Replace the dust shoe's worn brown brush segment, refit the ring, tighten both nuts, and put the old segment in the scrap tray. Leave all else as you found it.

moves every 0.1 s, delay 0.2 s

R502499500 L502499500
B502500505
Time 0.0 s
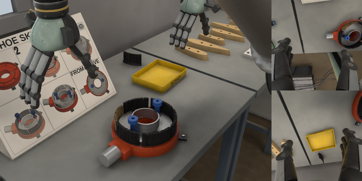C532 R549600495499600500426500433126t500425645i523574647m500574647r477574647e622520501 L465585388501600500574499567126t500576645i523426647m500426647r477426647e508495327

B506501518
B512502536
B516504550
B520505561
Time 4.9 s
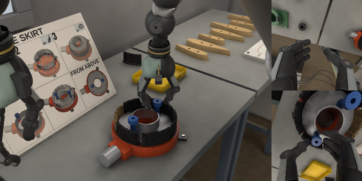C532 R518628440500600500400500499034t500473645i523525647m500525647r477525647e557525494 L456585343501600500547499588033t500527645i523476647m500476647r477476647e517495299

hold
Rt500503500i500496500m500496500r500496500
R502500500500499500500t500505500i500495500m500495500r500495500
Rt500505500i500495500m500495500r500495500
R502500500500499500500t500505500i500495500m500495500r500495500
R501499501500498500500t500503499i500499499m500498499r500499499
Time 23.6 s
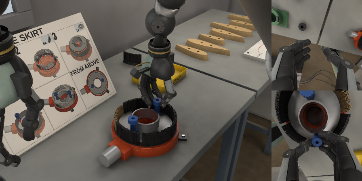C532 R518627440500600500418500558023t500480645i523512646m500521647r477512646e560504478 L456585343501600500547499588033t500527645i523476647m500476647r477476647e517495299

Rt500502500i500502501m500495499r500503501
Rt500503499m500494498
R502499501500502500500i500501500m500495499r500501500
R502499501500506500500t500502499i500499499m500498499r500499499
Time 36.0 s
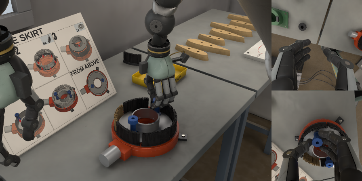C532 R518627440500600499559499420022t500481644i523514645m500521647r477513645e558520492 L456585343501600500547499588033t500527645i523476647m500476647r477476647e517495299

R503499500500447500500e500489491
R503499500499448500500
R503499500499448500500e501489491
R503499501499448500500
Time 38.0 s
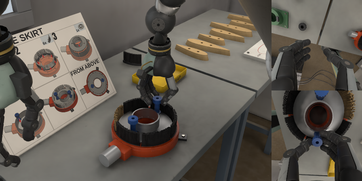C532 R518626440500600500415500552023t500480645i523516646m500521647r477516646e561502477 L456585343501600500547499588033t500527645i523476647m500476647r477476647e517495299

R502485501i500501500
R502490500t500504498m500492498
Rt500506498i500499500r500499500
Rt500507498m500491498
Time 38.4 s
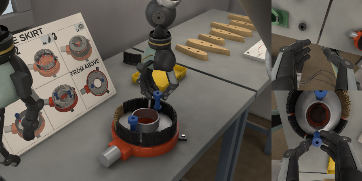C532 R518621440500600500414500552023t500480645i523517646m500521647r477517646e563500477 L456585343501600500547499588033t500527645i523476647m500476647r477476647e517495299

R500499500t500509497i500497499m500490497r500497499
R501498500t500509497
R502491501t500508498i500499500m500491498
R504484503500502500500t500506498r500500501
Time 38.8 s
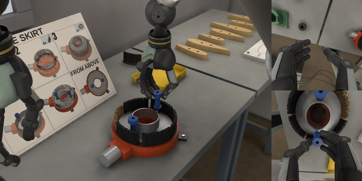C532 R518621440500600500415500552022t500481645i523515645m500521647r477515645e563499477 L456585343501600500547499588033t500527645i523476647m500476647r477476647e517495299

R510483511500508500500t500505499i500501501
R517488520500514500500t500503499m500492497r500502501
R525494530500520500500t500502499i500502500
R530498536501525500500t500502499i500502500m500493498r500502500e527504535
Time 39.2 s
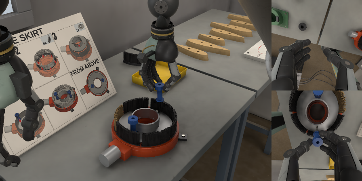C532 R520615443500600500419500559023t500481645i523515646m500521648r477515646e568496479 L456585343501600500547499588033t500527645i523476647m500476647r477476647e517495299

R532502538501528500500t500502499m500494498e527517546
R531507536500526500500t500503499e526530552
R524519529500520500500t500506498i500499500m500492498r500499500e515535542
R516530518501513500500t500510497i500497499m500491497r500497499e501536528
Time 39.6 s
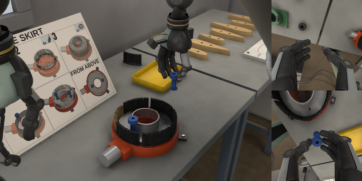C532 R533615458500600500446500584023t500479645i523517646m500521647r477517646e579499495 L456585343501600500547499588033t500527645i523476647m500476647r477476647e517495299

R508536508501507500500m500490497e489537518
R503537502
R501530500t500507498i500499500m500491498
R501520499t500505499i500501501m500492498r500501501
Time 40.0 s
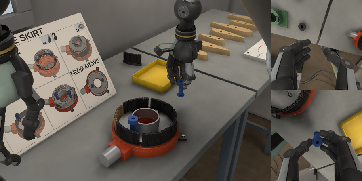C532 R538629465500600500462500592022t500481645i523515645m500521647r477514645e582514510 L456585343501600500547499588033t500527645i523476647m500476647r477476647e517495299

R501513499t500503499m500492498
R502508500t500502499i500502501m500493498r500502501
R501504500t500502499r500502500
Rt500502499i500502500
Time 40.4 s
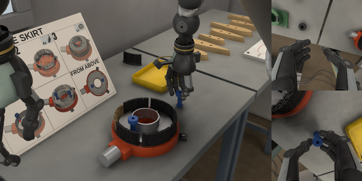C532 R538637465500600500462500592023t500481645i523515646m500522648r477515646e577521510 L456585343501600500547499588033t500527645i523476647m500476647r477476647e517495299

Rm500495499
Rt500504499i500501500m500493498
Rt500508498i500498500m500492498r500498500
Rt500511496i500496499m500490497r500496499
Rt500511496 L501499498501499500500
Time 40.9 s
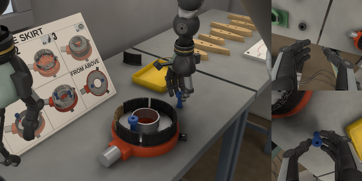C532 R538638465500600500462500592023t500480645i523517646m500521647r477517646e577522511 L456585343501600500547499588033t500527645i523476647m500476647r477476647e517495299

Rt500509497m500491498r500498499 L501499495
Rt500506498i500501500m500491498r500501500 L501499491502498501500
Rt500505499m500491498 L501499489503497501500
Rt500504499m500492498 L502500487503496500500
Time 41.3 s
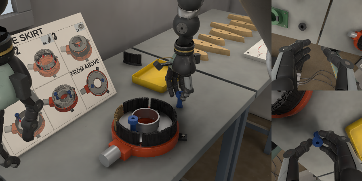C532 R538638465500600500462500592022t500482644i523514645m500521647r477513645e577522511 L456585342501600501547498588033t500527645i523476647m500476647r477476647e517495298

L502501486504496500500
Rt500504499r500501501 L502503485505495500500e507508483
Rm500491498 L503504484506495500500e509509482
L504506484506495500500e509513480
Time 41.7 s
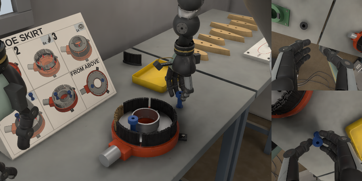C532 R538638465500600500462500592023t500481645i523515645m500522647r477515645e577522511 L456586337501600507542494591033t500527645i523476647m500476647r477476647e520498291

Rt500503499i500501501m500492498 L505508485507495500500e508517478
Rm500493498r500501500 L505511486508495500500e508519477
Rt500502499 L505513489509495499500
Ri500501500 L507516492510495498500
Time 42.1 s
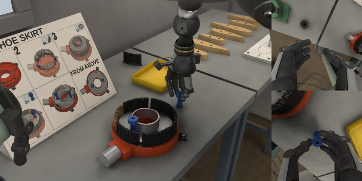C532 R538638465500600500462500592023t500481645i523515645m500521647r477516646e577522511 L457589330500599516535485593033t500527645i523476647m500476647r477476647e524504282

L508519496510496498500
Rt500506499i500500499m500492498 L508521502511497498500
Rt500509497i500498499m500491497r500498499 L509522508511498497500e500535483
Rt500510497i500497499m500490497r500497499 L509523514511500497500e497538485
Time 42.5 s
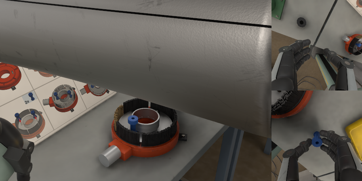C532 R538638465500600500462500592023t500479645i523516646m500520647r477516646e577522511 L459596327501595531528470591033t500527645i523476647m500476647r477476647e528515271

L509524521512501497500e495540488
Rt500508498i500499500r500499500 L510523529512502497500e492541492
Rt500506498m500491498 L511522536512504497500e489543495
R502500501t500505498i500501500m500492498r500501500 L512520543512506497500e484544500
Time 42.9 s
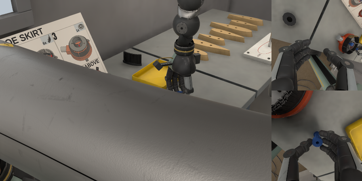C532 R538638465500600500462500592022t500481645i523514645m500521647r477514645e577522511 L463607335505587549525451584033t500527645i523476647m500476647r477476647e527536264

Rt500504499i500502501r500502500 L513517548511508497500e479542507
Rt500502499m500493498 L515513553511509498500
L517509558510511498500e475535516
Rt500504499m500492498 L519505561509512499500e471532522
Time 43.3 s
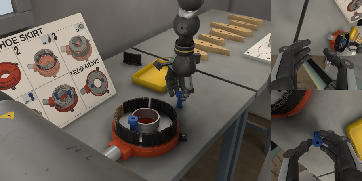C532 R538638465500600500462500592023t500481645i523515645m500521647r477515645e577522511 L468615352513578561529438573033t500527645i523476647m500476647r477476647e521549265

Rt500507498i500499500m500491498r500499500 L521500566508515500500e465528530
Rt500509497i500498499m500490497r500498500 L525499564507516501500e466521532
L526495559505515502500e470514533
Rt500508498m500491498 L530493557504516503500e468507537
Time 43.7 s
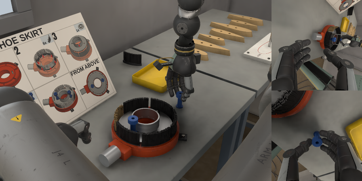C532 R538638465500600500462500592023t500480645i523516646m500520647r477516645e577522511 L476617378527569567540428557033t500527645i523476647m500476647r477476647e509563274

Rt500506498i500501500m500492498 L531492552502516505500e469500539
Rr500501500 L531492548501517506500e471493541
Rt500504499m500492498 L532493542500517506500e474488541
Rt500503499r500502500 L532494537498516507500e475483543
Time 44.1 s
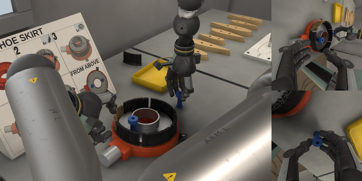C532 R538638465500600500462500592022t500481645i523514645m500521647r477514645e577522511 L488615402540567563556428541033t500527645i523476647m500476647r477476647e495566289

L530495531497516509500e478479543
Rt500504499m500491497 L527497526496515510500e482473542
Rt500506498r500499500 L524499520495514511500e487470541
Rt500508498i500499500m500490497 L520500514494513511500e491467539
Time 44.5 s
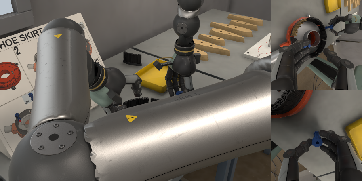C532 R538638465500600500462500592023t500480645i523515645m500521647r477516645e577522511 L501613418547573550572436527033t500527645i523476647m500476647r477476647e485559307

Rt500509497r500498500 L516502509494512512500e495465535
L512503506493511512500e498465535
Rt500507498m500491498 L508502503493510512500e501466532
Rt500506498i500501500m500492498r500501500 L504503500493509513500e504466530
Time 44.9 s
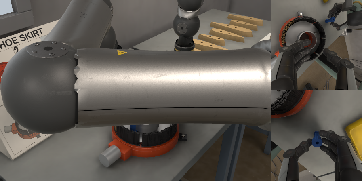C532 R538638465500600500462500592022t500480645i523515645m500520647r477515645e577522511 L510614424542584534586451515033t500527645i523476647m500476647r477476647e481544324

Rt500505499 L500503497493507512500e507467527
Rt500504499m500493498 L497502495493506512500e509468525
Rr500501500 L495501494493506512500e510471523
Rm500492498 L493500493493505511500e511473521
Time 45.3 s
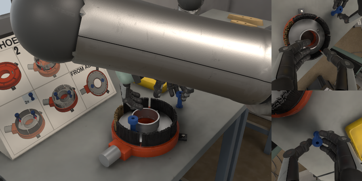C532 R538638465500600500462500592022t500481645i523515645m500521647r477515645e577522511 L511616424529593520595469508033t500527645i523476647m500476647r477476647e482530336

L491500493494504510500e512475518
L491499493495503509500e512478516
Rm500491497 L491498493495503508500e511481514
Rt500505498 L491498493496502507500e510484512
